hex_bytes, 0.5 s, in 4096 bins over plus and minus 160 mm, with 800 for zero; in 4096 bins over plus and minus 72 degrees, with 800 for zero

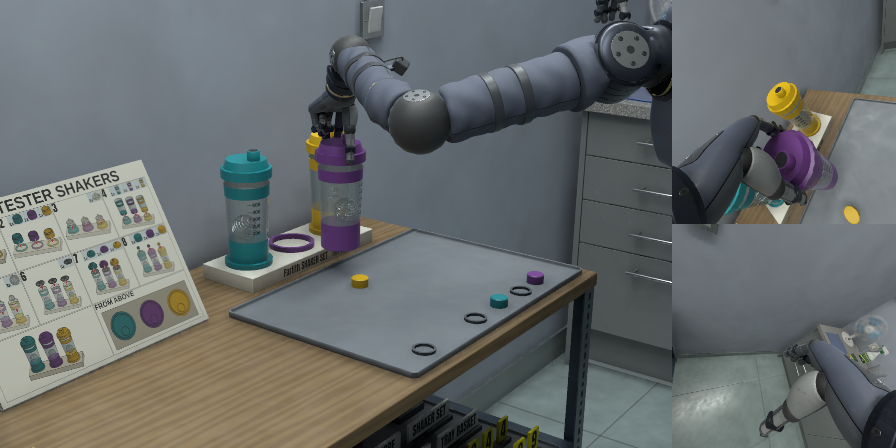R 568 289 2205, 0 100 0, -22 0 98, 96, tips 15 -12 123, 21 106 124, 4 106 125, -13 107 122, -28 104 102. L 8 495 1941, 1 100 0, 32 0 -95, 90, tips 16 5 125, 24 -102 126, 6 -99 126, -10 -42 56, -22 -41 51. Base. Camera 738, 0 31 95, 100 0 0

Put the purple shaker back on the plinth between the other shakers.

8008008008008008000008008008008008008008008008008008008008008008005854B281780080080036B7F1801801800800800800800800800800800800800800800800800
